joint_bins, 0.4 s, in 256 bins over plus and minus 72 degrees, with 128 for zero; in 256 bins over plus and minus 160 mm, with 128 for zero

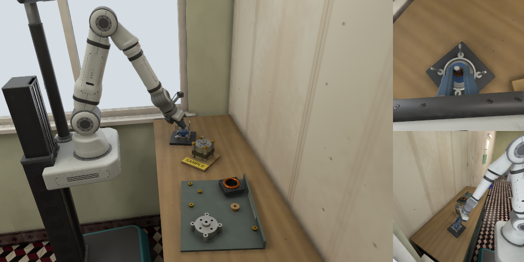R joints 0 14 142 105 19 45, 485 69 84, 47 32 -82, 56 -83 1, 16. Torso joints 538. Camera 237 -1171 735, 22 85 -48, 97 -25 -1

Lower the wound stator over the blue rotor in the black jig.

128 128 128 128 128 128 66 128
